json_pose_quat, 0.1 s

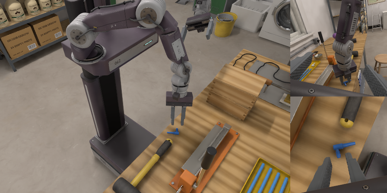R 467 -62 49, 21 -23 -95, -80 -59 -4, 31. L 357 170 330, 38 -91 -17, -86 -28 -43, 110. Camera 745 -610 830, -46 53 -72, 76 66 0
{"right": {"position": [0.467, -0.062, 0.049], "rotation": [0.053, 0.880, -0.448, 0.149], "gripper": 0.031}, "left": {"position": [0.357, 0.170, 0.330], "rotation": [0.229, 0.526, -0.554, 0.603], "gripper": 0.110}}

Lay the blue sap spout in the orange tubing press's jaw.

{"right": {"position": [0.472, -0.068, 0.026], "rotation": [0.051, 0.880, -0.448, 0.150]}, "left": {"position": [0.358, 0.170, 0.330], "rotation": [0.229, 0.526, -0.555, 0.603]}}
